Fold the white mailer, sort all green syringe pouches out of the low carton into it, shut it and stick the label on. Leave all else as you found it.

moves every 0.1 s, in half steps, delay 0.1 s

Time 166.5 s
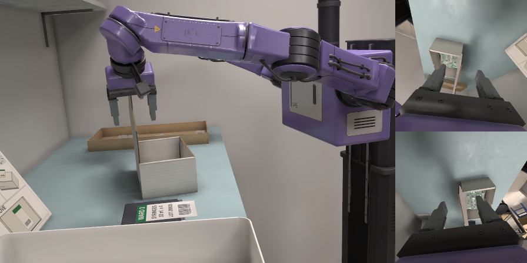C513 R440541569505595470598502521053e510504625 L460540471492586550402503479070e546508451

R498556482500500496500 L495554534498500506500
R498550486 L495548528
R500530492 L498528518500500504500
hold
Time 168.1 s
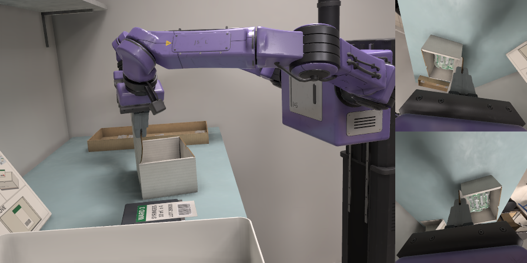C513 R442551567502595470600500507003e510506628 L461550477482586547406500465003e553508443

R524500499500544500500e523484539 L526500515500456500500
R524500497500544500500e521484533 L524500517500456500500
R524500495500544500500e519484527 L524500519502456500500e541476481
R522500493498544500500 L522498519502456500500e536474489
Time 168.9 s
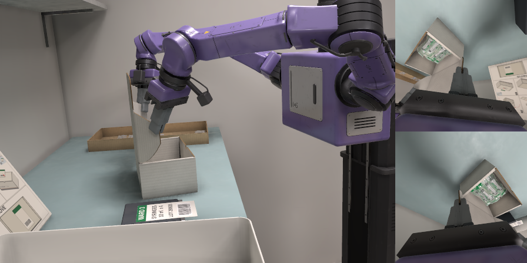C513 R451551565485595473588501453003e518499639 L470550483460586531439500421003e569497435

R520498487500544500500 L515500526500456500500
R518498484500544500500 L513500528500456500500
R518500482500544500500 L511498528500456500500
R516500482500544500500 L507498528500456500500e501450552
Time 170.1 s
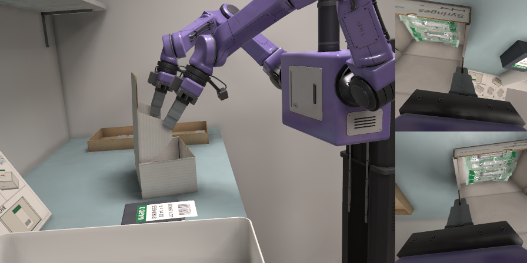C513 R460553555462592490526501403003e527481628 L475551498443582490516500401003e574470468

R520522495491516530500 L516522516495484532500e529474615
R520526501491508534500e536470489 L520526511495492536500e533482625
R522530503491502536500e536470483 L524532507493496536500e527492623
R520530505493500536500e533470475 L524536503493498534500
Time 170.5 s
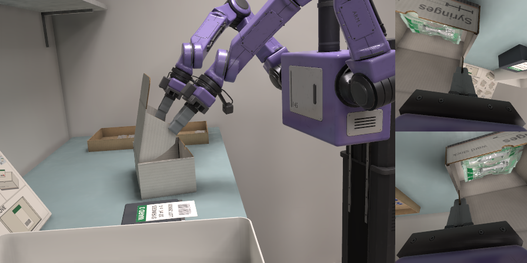C513 R464556554444582490516499401003e533475624 L478555501429568482526501403003e578464489

R520534507493498538500e527476467 L520540501491502536500e470512501
R516536506495498538500 L516542502493504538500e441520456
R514536504493498538500 L512542504493504540500e416536432
R510530500493498534500 L508536506495502536500e404552406
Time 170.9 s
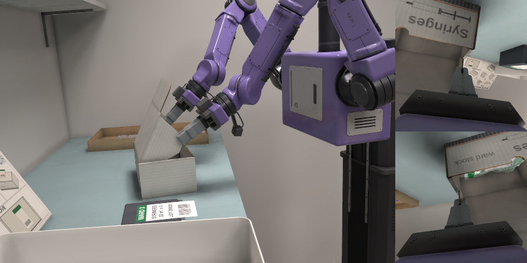C513 R468562556426566486518499402003e538471620 L482562501416550479525501403004e575466495

R506518498493498522500 L504522504497500524500e428544418
R502508498496500510500
hold
L500498500500500500495
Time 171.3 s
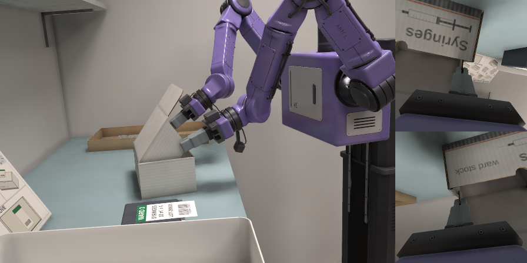C513 R469566556419556484519498402003e534473618 L483566501410537479524503403003e563473483

hold
hold
hold
R500500500500500500517
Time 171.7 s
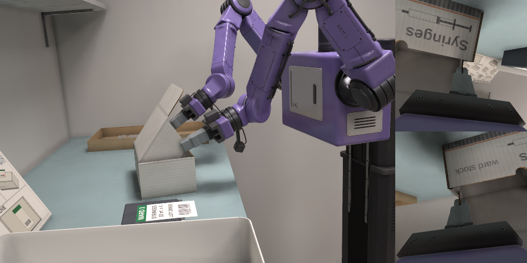C513 R469565556419556484518498402003e534473618 L483566501410538479524503403002e563473482

hold
hold
hold
R506494504502498500500
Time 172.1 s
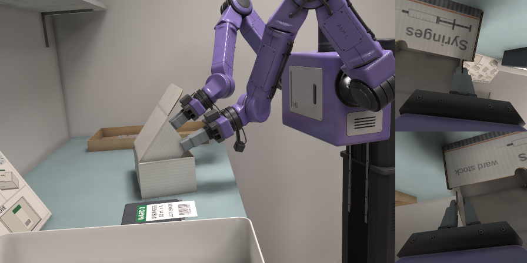C513 R469566556419556484518498402020e534473618 L483566502410538479524503403002e563473482

R524478517504492498500e519498548
R535464531508486494500e528506595
R531462541514476490500e529524629
R515470546520470489500e527542635
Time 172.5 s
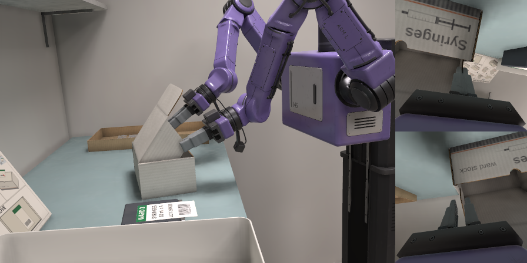C513 R473561559421558481524501403020e537473625 L483566501410538479524502403002e563473482

R501476548522464489500e527556629
R493478546522464487500e527564617
R491476540522462487500e521568599
R489476532522462487500e510570578
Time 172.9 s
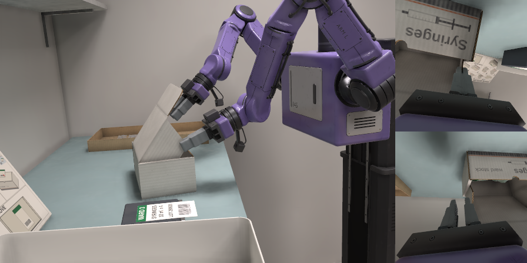C513 R473557568431567474544511411020e542482649 L483566502410538479524502403002e563473482

R485472522522462489500e497566558
R482470514522462489500e485558538
R478466505524464487500e474544517
R476464499524464487500e468526497
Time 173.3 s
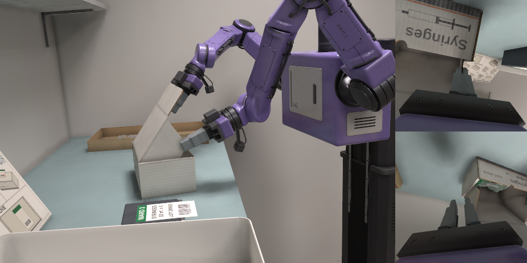C513 R471552572443576468565517426020e542494661 L483566502410538479524502403002e563473482

R476462491522464487500e467504479
R474460485522462487500
R474456481522462487500
R474456481522462489500
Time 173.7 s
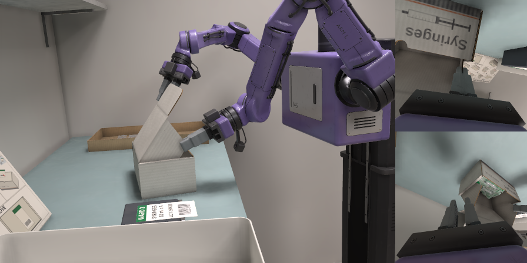C513 R466545570458585469581520446020e537496658 L483566502410538479524502403002e563473482

R474456481522464489500
R472458483520464489540
R474458483520464487540
R476458483520464487540
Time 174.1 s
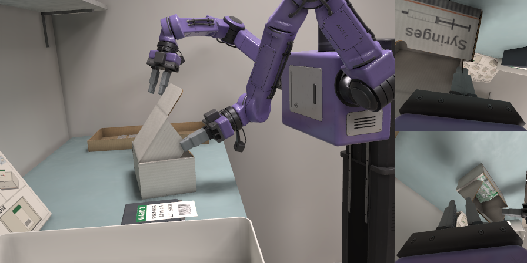C513 R461537567471592473593519469041e531491648 L483566502410538479524502403002e563473482

R479462479522464487512
R483468470522464489500
R489474448522466489500
R500482422520468491500e465494395
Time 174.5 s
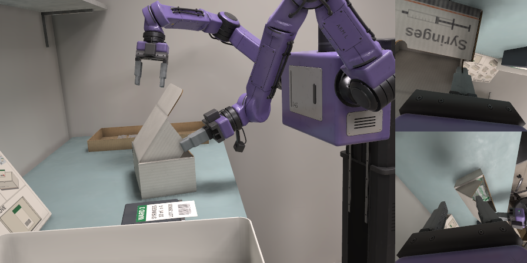C513 R458530563485597481599514493068e525487635 L483566502410538479524502403002e563473482

R513494398518470490500
R525506385516472490500
R529512379514474490500
R529512391512478492500
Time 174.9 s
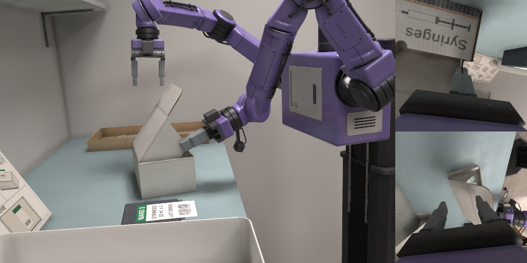C513 R460529545495599490599507513068e519487615 L483566502410538479524502403002e563473482

R518508428
hold
hold
hold
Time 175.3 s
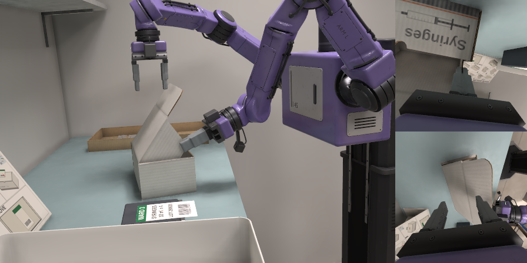C513 R463531533498600494598503521068e518488599 L483566501410538479524502403002e563473482

hold
hold
hold
R500500498 L500502500
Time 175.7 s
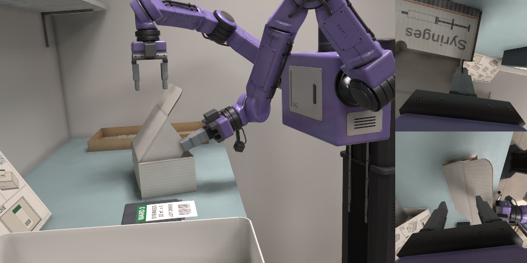C513 R463530533498600494598503521068e518488600 L483566501410538479524502403002e563473482

L498502500
hold
hold
hold
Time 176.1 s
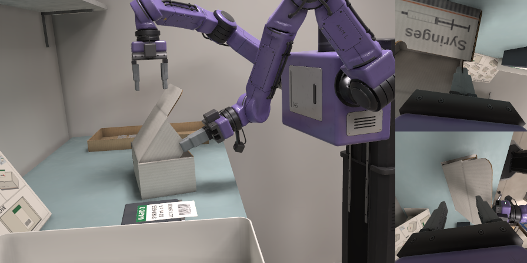C513 R463530533498600494598503521068e518488599 L483566502410538479524502403002e562473482

hold
R510512506500496500500
R520524511500494500500
R530532513e499496542
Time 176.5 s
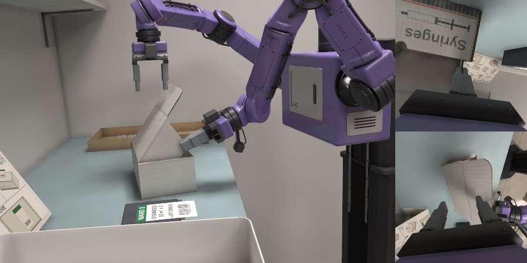C513 R464532533498600494597503522068e518488600 L483566501410538479524502403002e562473482

R534534511e499498540
R532542511
R528552509
R518558506500498508500
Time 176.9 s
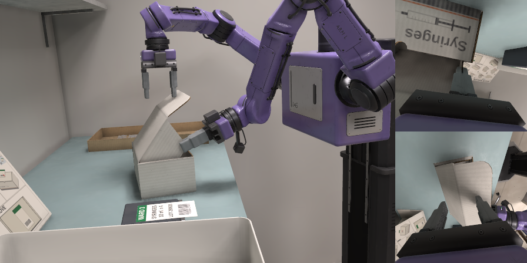C513 R469538535498600494597504523068e518487607 L483566502409537479523502403002e562473482

R508558504498500516500
R498552502495500522500
R492542500495500522500
R496512502500500508500
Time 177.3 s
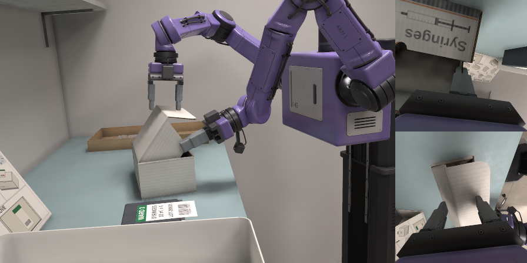C513 R471547535488599492596513523068e518487613 L483566501409537479523502403002e562473483

R502478502502498492500 L500500500502500498510
R496440500502500488500e501496480
R484420496e503494474 L504498502
R482436496500500498500 L516492508500496500500e504498490
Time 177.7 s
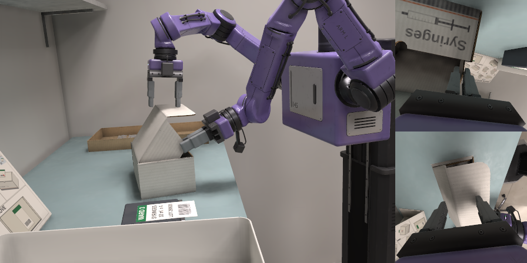C513 R470542536491599492597511523068e519487612 L483566501410537479523502403012e562473482

L530486509500494498500e509498468
L527484475504500486500e527506393
L514488436509508472508e552520329
L492498418515512464500e566528332
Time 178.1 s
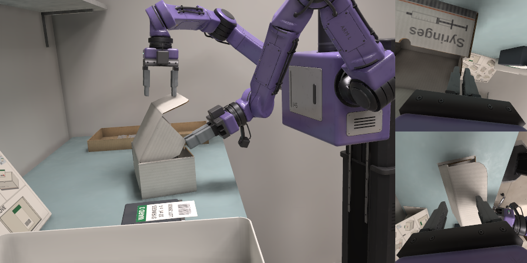C513 R469536536491599492597511524068e519486610 L487563500412542478525502403012e564473476

L478508425519514462537
R500500498 L461516443521514463500
L453520459521514463531
L451530471519514462500
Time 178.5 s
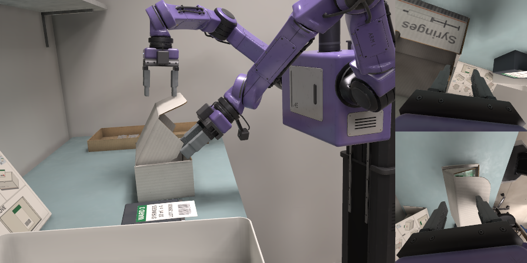C513 R469536535491599492597511524068e519486610 L482565487423563492518509402065e575477452

L452532481517514466514
L460528493513510478500e463492547
L468524501e465502531
L484526504
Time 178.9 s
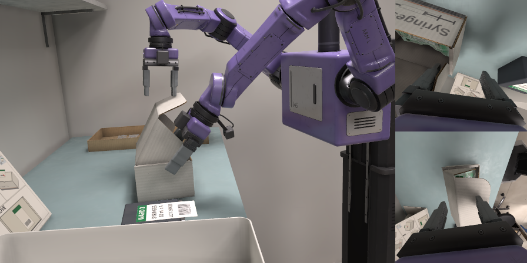C513 R469536535491599492597510524068e519486610 L474571484436577504513516402094e571476457

L494528502
L500520500
hold
hold
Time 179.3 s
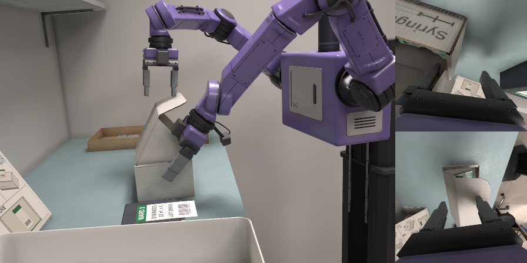C513 R469536535491599492597510524068e519486610 L473575484436577504513516402094e567478458

hold
hold
hold
R500500502
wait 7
L520494505
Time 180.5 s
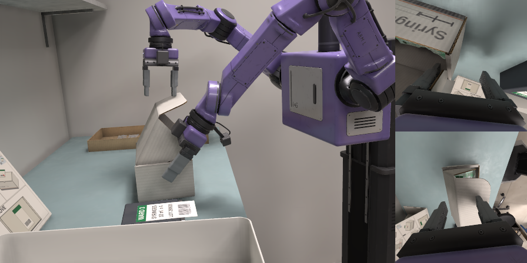C513 R469536535491599492597510524068e519486610 L473575484436577504513516402094e567478458

L542486509
L562480512
L568478512
L568480510
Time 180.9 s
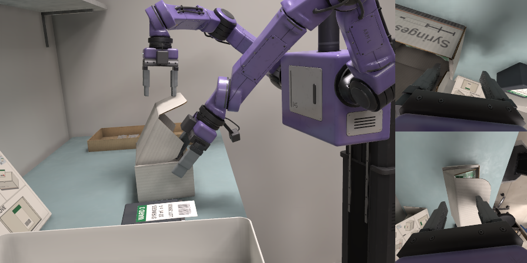C513 R468536535491599492597510524068e519486610 L480572486436577504513516402094e572476457

L562482504500502500500
L533482469500510506500
L500482436500516512500
L468490435500514510500e513510476
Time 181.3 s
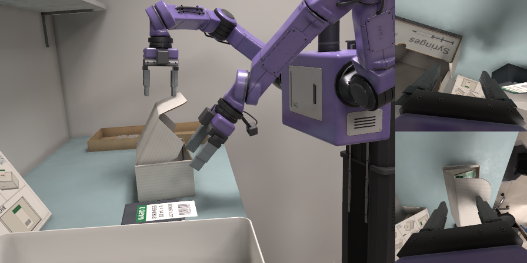C513 R469536536491599492597511524068e519486610 L489569484434575506509516402094e582473453

R500502498 L451496459500508502500e473486537
L440500486498504496500e448476571
L444496501e455492543
L466498501e476506511
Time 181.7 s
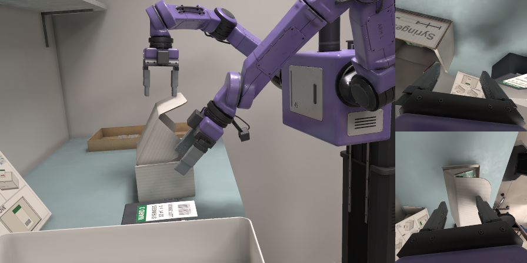C513 R469536535491599492597510524068e519486610 L481568476434574510503516401094e580473454

Le492506496
hold
L502498498500500500500
hold
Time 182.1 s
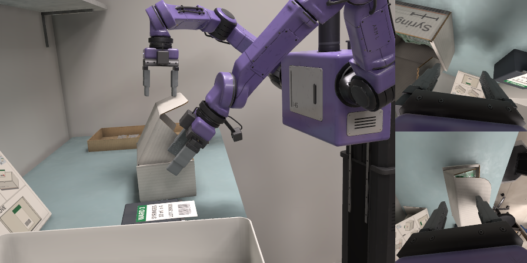C513 R469536535491599493597510524068e519486610 L478568476434574510504516401094e577473456

hold
hold
L500500500
hold
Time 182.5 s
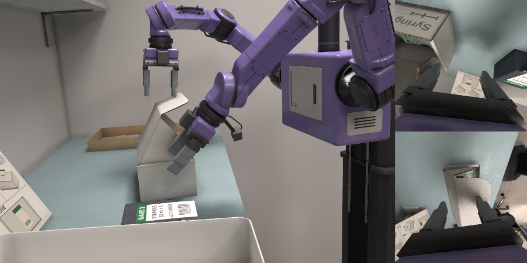C513 R469536535491599492597510524068e519486610 L478568476434574509504516401094e577473456

hold
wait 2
L484508506500498496500
L470516511500498492500
L464522513
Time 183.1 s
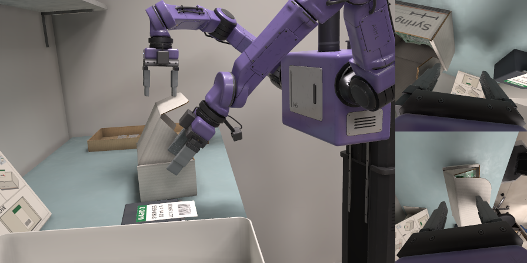C513 R469536535491599492597510524068e519486610 L477568477434575509504516401094e577473456

L472524509
L484526504
L494528502
L500522502
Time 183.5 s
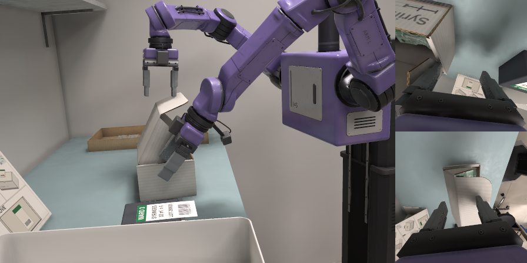C513 R469536535491599492597510524068e519486610 L472572478436577509505516401094e570477456

hold
hold
hold
hold
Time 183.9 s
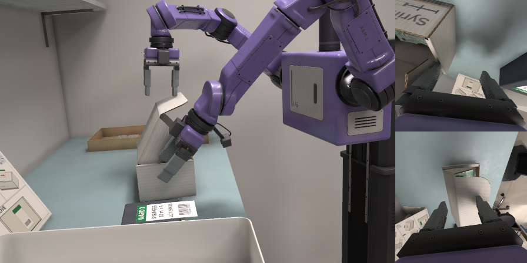C513 R469536535491599492597511524068e519486610 L472573479435575511505518402094e568475461

R499502472496504498500
R503500446490510498500
R508500424486512498500
R510502420484512498500
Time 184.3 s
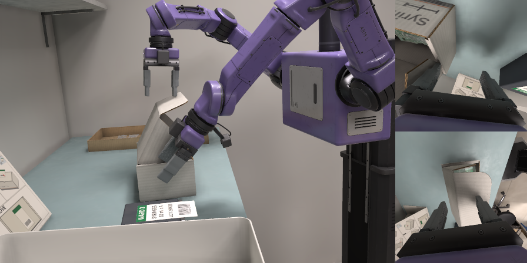C513 R469536532492599490597510521068e519486607 L472573479435575511505519402093e568475460

R522518419480508497500
R534536417474502495500e488516492
R538550415470498497500e484522500
R528554419470496499500e482524500
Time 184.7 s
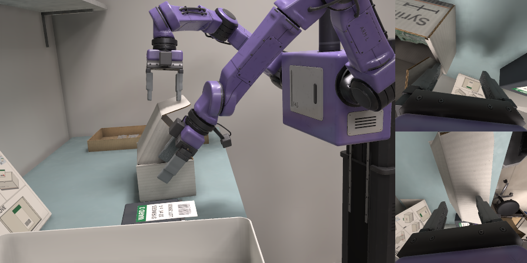C513 R474538517492598479598511515068e518487601 L472573479435575511505519402094e568475461

R515550442478498507500e490514504
R505548470488498516500
R496546492493500522500
R492546500495500524500
